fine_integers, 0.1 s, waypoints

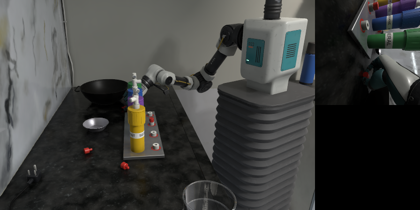R 499 -379 14, 47 -48 -74, 72 70 0, 5, tips 15 33 124, 16 62 125, 7 44 66, -10 40 58, -21 40 53. Base. Camera 965 721 503, -47 -80 -37, -86 50 0
49890,-37860,1409,9477,22530,-3656,511,1504,3279,12396,1630,6176,12496,653,4402,6608,-972,4013,5824,-2146,4012,5293,0,0,0

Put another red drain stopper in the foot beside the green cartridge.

49887,-37857,1423,9489,22553,-3680,0,1804,5079,11796,1819,4583,11914,653,4402,6308,-977,4089,5666,-2146,4112,5093,-38,44,0
